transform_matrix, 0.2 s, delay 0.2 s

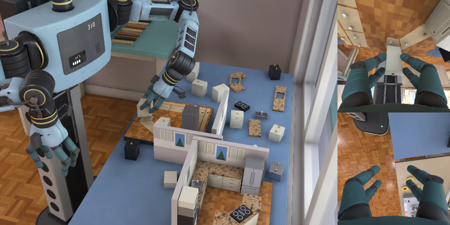R 327 -351 227, 0 0 -100, 99 16 0, 56, tips 19 -36 131, 19 36 131, -19 36 131, -19 -36 131. L 252 148 86, -51 -28 -82, 48 -88 0, 26, tips 19 21 129, 19 -21 130, -19 -27 131, -19 28 131. Base. Camera 950 -786 894, -44 68 -59, 84 54 0
right matrix: -0.164 0.987 0.000 0.327 0.987 0.164 0.003 -0.351 0.003 0.000 -1.000 0.227; gripper: 0.056; thumb: 0.019 -0.036 0.131; index: 0.019 0.036 0.131; middle: -0.019 0.036 0.131; ring: -0.019 -0.036 0.131
left matrix: 0.716 0.481 -0.506 0.252 0.394 -0.877 -0.276 0.148 -0.576 -0.002 -0.817 0.086; gripper: 0.026; thumb: 0.019 0.021 0.129; index: 0.019 -0.021 0.130; middle: -0.019 -0.027 0.131; ring: -0.019 0.028 0.131
base: 0.000 0.000 0.000

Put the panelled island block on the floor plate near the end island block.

right ring: -0.019 -0.037 0.131
left matrix: 0.716 0.483 -0.504 0.251 0.395 -0.876 -0.278 0.147 -0.575 0.000 -0.818 0.082; gripper: 0.011; thumb: 0.019 0.016 0.128; index: 0.019 -0.009 0.126; middle: -0.019 -0.009 0.126; ring: -0.019 0.009 0.125
